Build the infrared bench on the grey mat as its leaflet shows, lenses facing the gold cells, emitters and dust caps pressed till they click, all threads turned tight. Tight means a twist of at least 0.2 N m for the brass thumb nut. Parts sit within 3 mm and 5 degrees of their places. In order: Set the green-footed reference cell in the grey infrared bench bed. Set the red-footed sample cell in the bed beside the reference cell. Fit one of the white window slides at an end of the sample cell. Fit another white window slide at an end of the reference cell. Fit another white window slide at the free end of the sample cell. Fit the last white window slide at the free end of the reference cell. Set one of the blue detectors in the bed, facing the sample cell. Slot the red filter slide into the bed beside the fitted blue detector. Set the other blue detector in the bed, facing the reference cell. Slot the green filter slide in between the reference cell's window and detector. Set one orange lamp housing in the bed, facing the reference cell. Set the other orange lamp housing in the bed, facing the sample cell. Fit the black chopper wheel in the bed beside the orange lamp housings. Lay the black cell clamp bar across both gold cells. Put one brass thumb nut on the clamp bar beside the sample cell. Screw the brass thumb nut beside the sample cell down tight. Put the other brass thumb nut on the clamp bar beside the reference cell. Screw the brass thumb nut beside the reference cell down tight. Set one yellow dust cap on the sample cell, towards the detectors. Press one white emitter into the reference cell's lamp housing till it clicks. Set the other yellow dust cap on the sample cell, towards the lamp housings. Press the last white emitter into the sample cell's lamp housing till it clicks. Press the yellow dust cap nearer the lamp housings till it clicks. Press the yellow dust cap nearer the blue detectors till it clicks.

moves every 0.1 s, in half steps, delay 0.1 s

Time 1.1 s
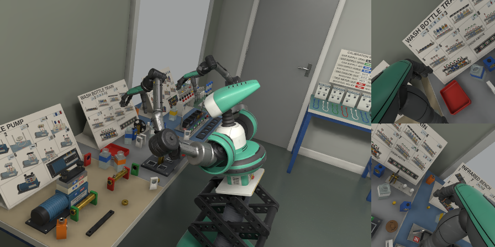C525 R527642673501600500411500545096t515488623i521606624m504606625r487607622l472604602e601634716 L463649603500600500589500454096t515512623i521394624m504394625r487393622l472396602e502648522

hold
B498502500
B493508501
B486516502
R502496492 B478523503
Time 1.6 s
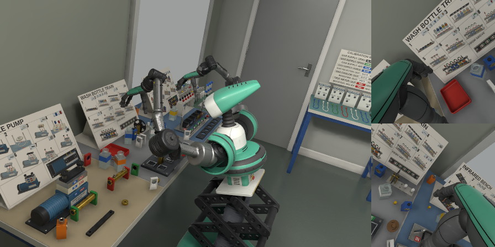C525 R527643670501600500411501545096t515488623i521606624m504606625r487607622l472604602e602634712 L464650600500600499589499454096t515512623i521394624m504394625r487393622l472396602e503648518

B472529504
B467534505
B465538505
B463540506
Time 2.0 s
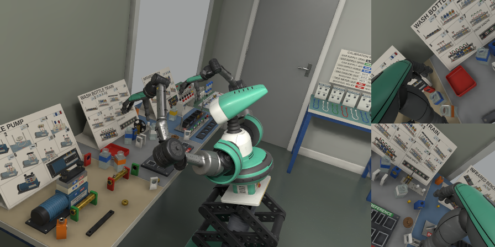C525 R532642647501600500410500544096t515488623i521606624m504606625r487607622l472604602e605634694 L470650575500600500590500456096t515512623i521394624m504394625r487393622l472396602e510648498

B463540506
B464538505
B467534504
B472529504
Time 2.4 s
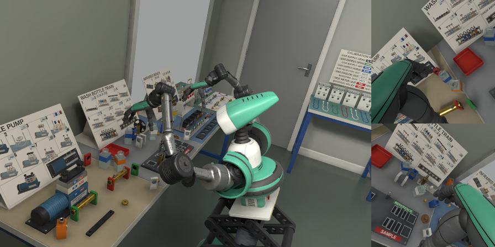C525 R537642626501600501410500543096t515488623i521606624m504606625r487607622l472604602e610634672 L476649554500600500590500457096t515512623i521394624m504394625r487393622l472396602e517648475

B478524504
B484517503
B491509501
hold
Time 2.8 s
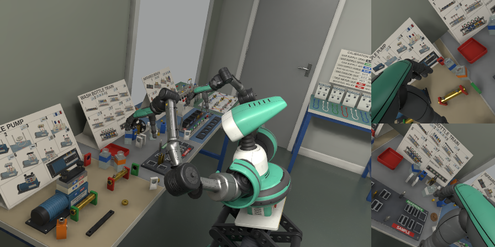C525 R540642615501600501409500542096t515488623i521606624m504606625r487607622l472604602e612634662 L479650542500600500591500458096t515512623i521394624m504394625r487393622l472396602e521648464

hold
hold
hold
hold
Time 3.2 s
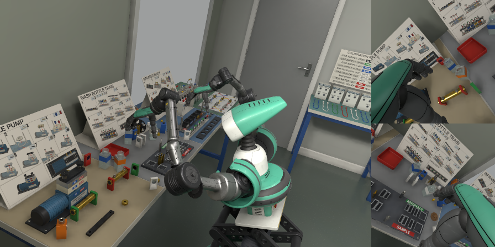C525 R540643617501600500409500542096t515488623i521606624m504606625r487607622l472604602e612634662 L479650544500600500591500458096t515512623i521394624m504394625r487393622l472396602e521648464

hold
hold
hold
R500502500 L500502500
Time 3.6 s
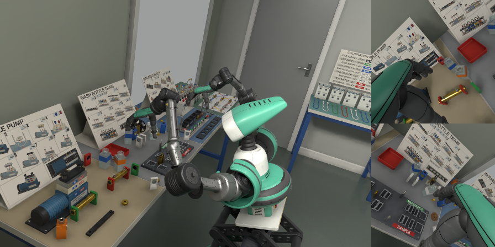C525 R540642616501600500409500542096t515488623i521606624m504606625r487607622l472604602e612634662 L479650543500600500591500458096t515512623i521394624m504394625r487393622l472396602e521648464

Re504494501 L500502500e503494497
R500502500e510486503 Le507486492
Re514478502 Le512478489
Re516474503 L501502498e513474485
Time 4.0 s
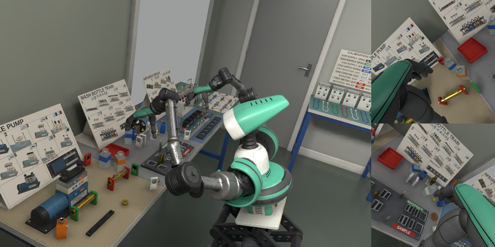C525 R540643616500600500409500542096t515488623i521606624m504606625r487607622l472604602e614632663 L479650543500600500591500458096t515512623i521394624m504394625r487393622l472396602e522645463

Re518472503 Le515470486
Re520468504 Le515466484
R500502500e518468503 L500502500e515468486
Re516468501 Le514466488
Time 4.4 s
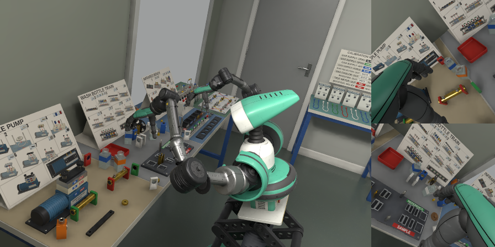C525 R540642616501600500409500542096t515488623i521606624m504606625r487607622l472604602e618625663 L479650543500600500591500458096t515512623i521394624m504394625r487393622l472396602e526638460

Re515474500 L502500501e512472489
R500500500e513478500 Le509478492
R500498500e508484500 L500498500
Re504490499
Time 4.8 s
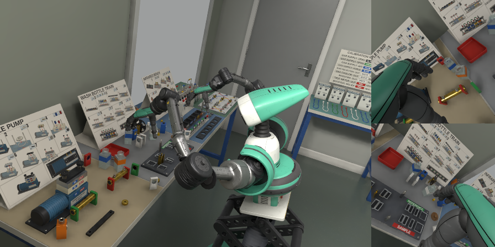C525 R540642616501600500409500542096t515488623i521606624m504606625r487607622l472604602e621620663 L479650543500600500591500458096t515512623i521394624m504394625r487393622l472396602e528633458

hold
hold
hold
hold
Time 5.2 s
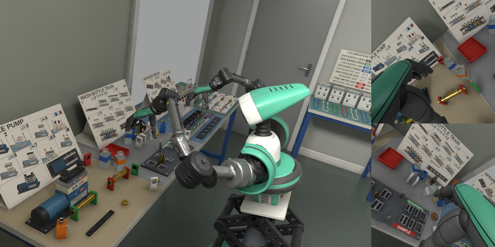C525 R540643616501600500409501542096t515488623i521606624m504606625r487607622l472604602e621620663 L479650543500600500591500458096t515512623i521394624m504394625r487393622l472396602e528633458

hold
hold
Li501500500r500508501l500501501
Li502500500m501500500r500538496l502520507
Li502500500m502500500r502562471l505552498
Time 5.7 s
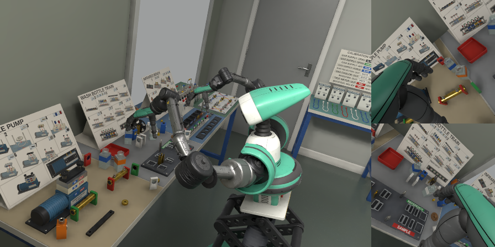C525 R540642616501600500409500542096t515488623i521606624m504606625r487607622l472604602e621620663 L479650543500600500591500458096t515512623i522395624m504394625r487409623l472402605e528633458

Lr502552451l507561471
Lr503524452l505539452
Lr501504474l502512465
Ll500499484
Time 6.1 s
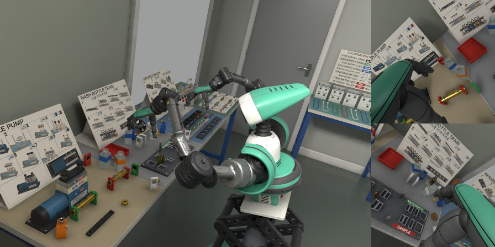C525 R540642616501600500409500542096t515488623i521606624m504606625r487607622l472604602e621620663 L479649543500600500591500458096t515512623i523394624m506394625r490460568l479462565e528633458

hold
Rm500499500 Lr500500499l500499497
Ri498500500m500485500r500492501l500499501
Ri496500500m500453485r500462496l502480507
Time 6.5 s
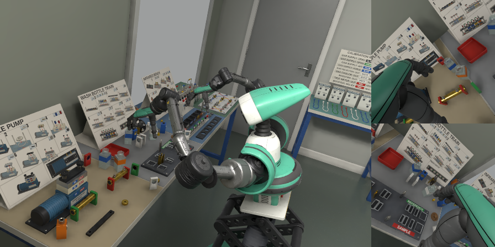C525 R540642616501600500409500542096t515488623i521606624m504602625r487605622l472604602e621620663 L479649543500600500591500458096t515512623i523394624m506394625r490460566l478461560e528633458

Ri495500500m501446465r502438471l505448498
Rm502461454r503449450l507439471
Ri498500500m502484466r503476452l505461452
Rm501495484l502488465
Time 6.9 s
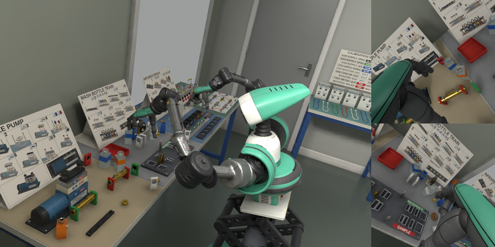C525 R540642616501600500409500542072t515488623i516604624m506545580r490540575l479538577e621620663 L479649543500600500591500458096t515512623i523394624m506394625r490460566l478461560e528633458

Rr500500492l500501484
Rr500500498l500501496
R489496501500494500500m500500499l500501497 L493498489t500495501i500509501m500506500
R471492500500480500500 L481494471501500502500t500489501i500514501m500511500
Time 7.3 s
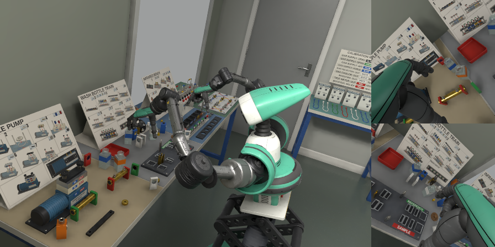C525 R538642616501600500408500539072t515488623i515606624m506543574r490540566l478539560e620620663 L478649542500600500591500458095t515509624i523401625m506398625r490460566l478461560e528633458

R444492498500466500500 L468494453503498505500t500489501i501513500m500512500
R424496496500452500500 L458498439503498505500t500487500i501511500m500512500
R411502496499444502500 L452502431503498505500t500488500i500512500m500512500
R404506498499440502500 L452504429502500507500t500488500i500513500m500512500
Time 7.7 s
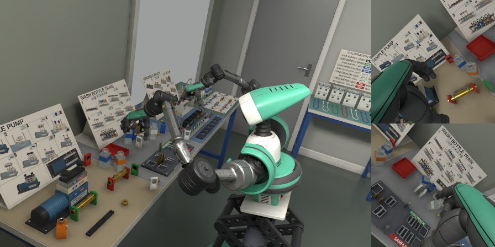C525 R524641615501600500400501509072t515488623i515606624m506543574r490540566l478539560e612623662 L470649531497600502591504459066t515495624i524415625m506412625r490460566l478461560e531637452

R406514499499440502500e441520486 L452506429502500507500t500488500i500512500m500512500
R409524498499442502500e437522481 L452510429502498507500t500489500i500505500m500512500
R421532497501452504500e443528483 L454514432502498507500t500490500i500505500m500505500
R444540498499466504500e457530489 L454516432502498507500t500498500m500505500
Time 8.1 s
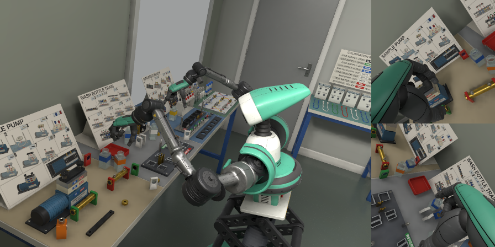C525 R506646615501600500405501469072t515488623i515606624m506543574r490540566l478539560e599627659 L460651516492600503591509459040t515481624i524426625m506426625r490460566l478461560e535642446

R471532500499480502500e482518497 L454516432503498505500t500497500
R492516500 L456520432503498505500i500502500
L458524433502500507500t501489498i499506499m500505498r500499498l501500498
L458530433502498507500t500498500i500501500m500501500r500499500l501500500
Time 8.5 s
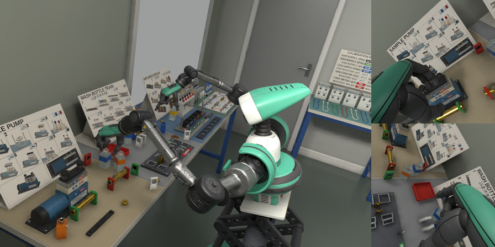C525 R502650615500600500408500461072t515488623i515606624m506543574r490540566l478539560e596630658 L449655502488599505591513460031t515476624i524431625m506430625r490460565l479461559e539644442

L456534437502498507500t500502500i500498500r500500501
L458540439502498507500m501498501
L460548444
L466554448503498505500m500499500
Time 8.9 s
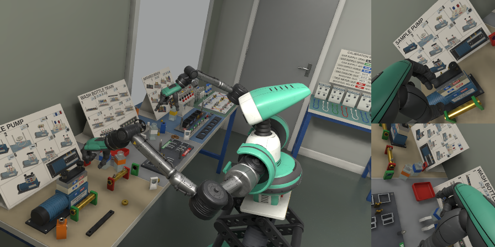C525 R502650615500600500408500461072t515488623i515606624m506543574r490540566l478539560e596630658 L439666488484599507591517461034t515478624i524429625m507429625r490460566l479461560e541647440

L472562456
R500500500 L477570464501500504500
L482566476
L491556487
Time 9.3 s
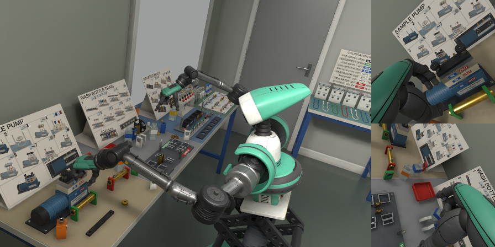C525 R502650615500600500408500461072t515488623i515606624m506543574r490540566l478539560e596630658 L435678482482598508590519462034t515478624i524429625m506428625r490460566l479461560e543650439

L497536495
L501516498
L502502501
hold
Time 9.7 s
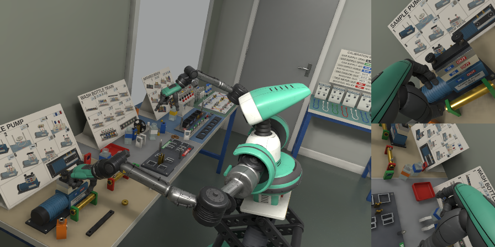C525 R502650615500600500408500461072t515488623i515606624m506543574r490540566l478539560e596630658 L434683481482598508590520462034t515478624i524429625m506428625r490460566l479461560e543651439

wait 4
L500496500
hold
hold
hold
L498518514
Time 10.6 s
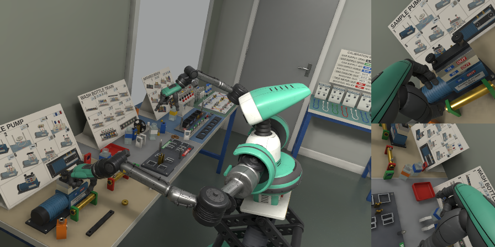C525 R502650615500600500408500461072t515488623i515606624m506543574r490540566l478539560e596630658 L434683481482598508590520462034t515478624i524429625m506428625r490460566l479461560e543650439

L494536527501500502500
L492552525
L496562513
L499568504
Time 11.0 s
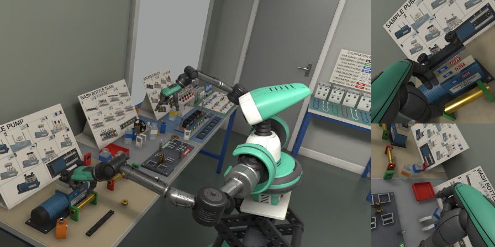C525 R502650615500600500408500461072t515488623i515606624m506543574r490540566l478539560e596630658 L433691485481598508590521462034t515478624i524429625m506428625r490460566l479461560e542652440

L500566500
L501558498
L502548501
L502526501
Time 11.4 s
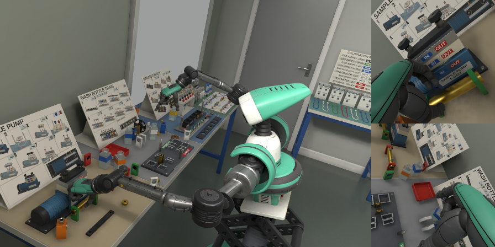C525 R502650615500600500408500461072t515488623i515606624m506543574r490540566l478539560e596630658 L433704486481598508590521462035t515478624i524429625m506428625r490460566l479461560e541653440

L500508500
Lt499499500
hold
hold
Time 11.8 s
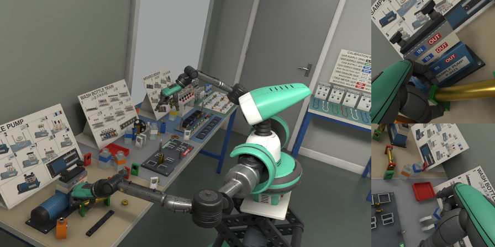C525 R502650615500600500408500461072t515488623i515606624m506543574r490540566l478539560e596630658 L433707486481598508590521462034t515478624i524429625m506428625r490460566l479461560e541654440

hold
R480496517500508500500 L500470500
R457494533500516500500 L502438501
R432506551500526500500 L500404500
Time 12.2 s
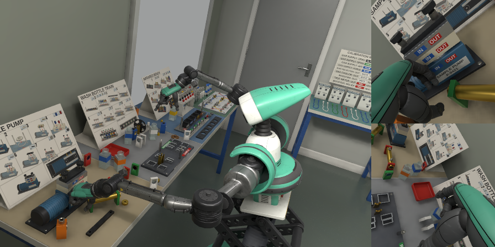C525 R499650617500600500406500465072t515488623i515606624m506543574r490540566l478539560e594629656 L433703486481598508590521462034t515478624i524429625m506428625r490460566l479461560e542653440

R418526563500532500500 L500390500
R416548564500534500500e457510468 L501400502501502498500
R424568558501530502500e460518473 L505426504499506498500
R440586547503524503500e469532484 L516458509496520493500
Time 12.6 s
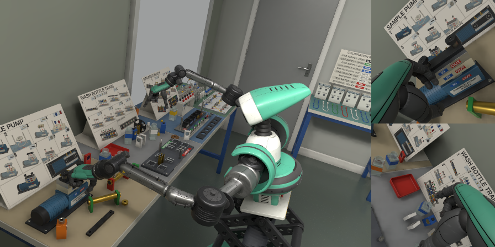C525 R480659631501600499401501488072t515488623i515606624m506543574r490540566l478539560e584632650 L434681486482598508589520460034t515478624i524429625m506428625r490460566l479461560e541651440

R457596533501518502500e477538493 L530484517493536488500
R476586518502510501500e490530499 L541506525491548487500
R489564507502504501500 L546524528488554486500
R499536502 L546552527488554486500
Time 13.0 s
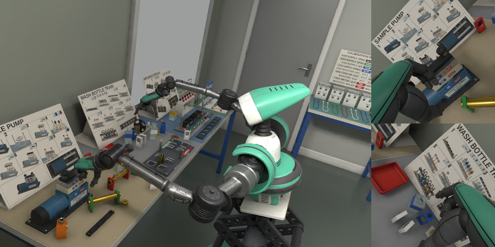C525 R474675636501600500400501497072t515488623i515606624m506543574r490540566l478539560e581638649 L440680490491599506577511437034t515478624i524429625m506428625r490460566l479461560e539650442

L541570525487548488500
R500500500 L526574516492530491500
L513562506497514497500
L506536502498504499500
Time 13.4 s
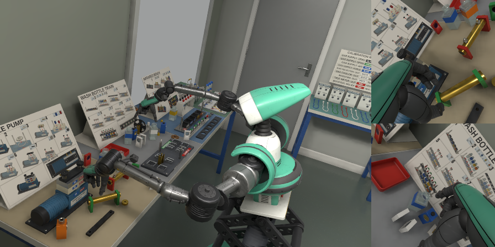C525 R474678636500600500400500497072t515488623i515606624m506543574r490540566l478539560e581639649 L448694494500600500556500417034t515478624i524429625m506428625r490460566l479461560e538652443

L502512501
hold
hold
L497506511
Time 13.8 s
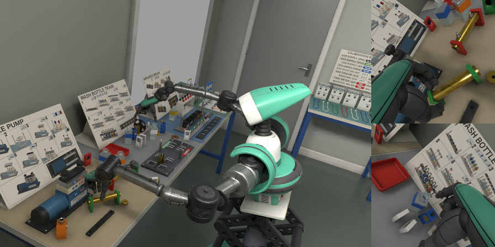C525 R474678636500600500400500497072t515488623i515606624m506543574r490540566l478539560e581639649 L448697494500600499556500417034t515478624i524429625m506428625r490460566l479461560e538652443

L494514521502500499500
L494526519
L497532510
L499534502
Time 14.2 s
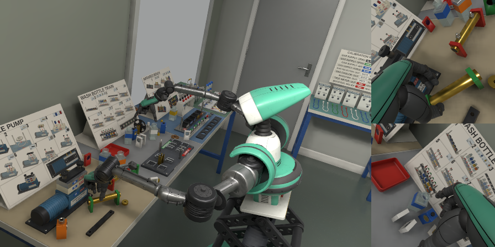C525 R474678636500600500400500497072t515488623i515606624m506543574r490540566l478539560e581639649 L447703497501600501556500417034t515478624i524429625m506428625r490460566l479461560e536653445

L500530500
L502518501
hold
L500500500
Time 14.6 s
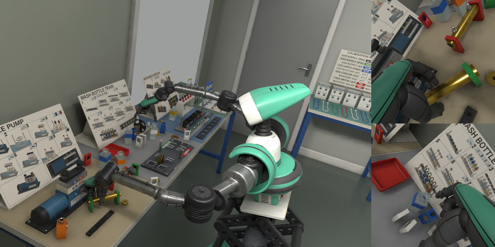C525 R474678636500600500400500497072t515488623i515606624m506543574r490540566l478539560e581639649 L447707497500600501556500417034t515478624i524429625m506428625r490460566l479461560e536654445

hold
R504498501t500503501i500498501 Lt500498500i500502500m500503500
R518496510t500508502i500492502 Lt500492500i500508500m500508500
R537492522499498502500t500511501i500488501 L502498501t500499500i500501500m500501500
R554492535499496502500t500512500i500489500 Lt501491498i500504499m500504498r500500498l500500499
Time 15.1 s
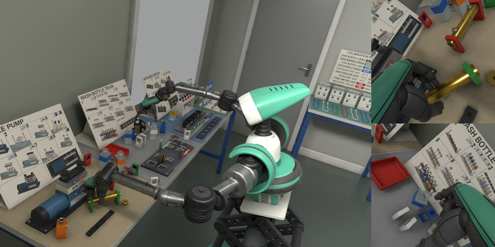C525 R478677638500600501400500496059t515496625i515596627m506543574r490540566l478539560e585639653 L447707497501600501556500417025t515473624i524433625m506433625r490460566l479461560e536654445

R565496541500496500500t500510500i500493499 Lt500497500i500504500m500505500r500500499l500501500
R571500542499496498500t500510500i500492500 Li500504501m500504501r499500500
R571502542499494498500t500512500i500488500e567506541 Li500499500m500499500r500500501
R570504544500494500500t500511500i500489500e570506538 Lt501490497i499502498m500503497r500500499l500499498
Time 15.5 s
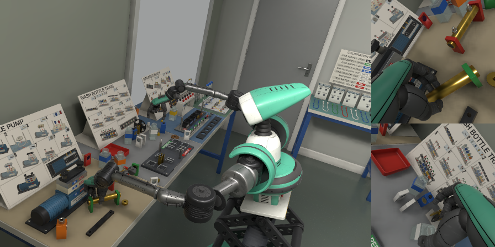C525 R492677647500600500400500493039t515509625i515584626m506543574r490540566l478539560e599640663 L447706498500600501556500417022t515471624i524435626m506435626r490460566l479461560e536654445

R570506544500494500500t500501500i500499500e569510533 L501496498t502482494i499507497m500507496r500500497l501500497
R571506542t500509499i500492499m500500498r500501498l501500498e569510527 L500474500t502481493i499509497m500509496l501500497e501488498
R571508542499496498500t500502500i500497500m500501500r500501500l501500500e568510523 L501444502t502481493i499511497m499511496r500500497l501500497
R573510543499494498500t500503500m500500501 L508412515499498502500t502482494r500500497
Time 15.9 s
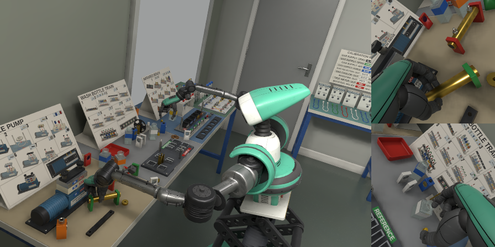C525 R507678656499600500401499490027t515518624i515575625m506544573r490541565l479539559e614642669 L447701498501600501556500417018t515468623i524435625m506435624r490460563l479461556e536652445

R573514543500494500500m500500501r500500501 L517398528500496500500r500500497l500500498
R571520542500494500500 L523400547500492500500t501490496i499505499r500500497l500500498
R567522541 L530410567500490500500t500495499i499504500m500502501r500499497l500499498
R563526540499496498500 L536426580500490500500t498515506i501494503m501492505r500499506l500500505
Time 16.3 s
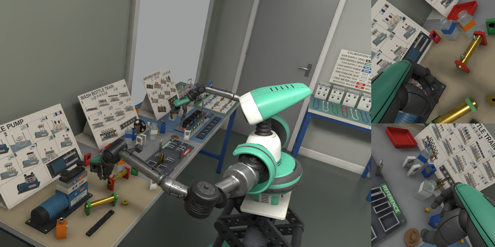C525 R523683666499600500401499486028t515517625i515576626m506544574r490541566l479539560e629646671 L453679509500600500561500420000t516454619i522443623m505445622r490460559l479460553e536649445

R541518525 L527458554t499506503i501497501m501497502r500500506l500500505
R514506508 L511486520t499512504i501496501m501495502r500500504l500500503
L498500499501498498500r500500502l500500502
L497502497i500499501
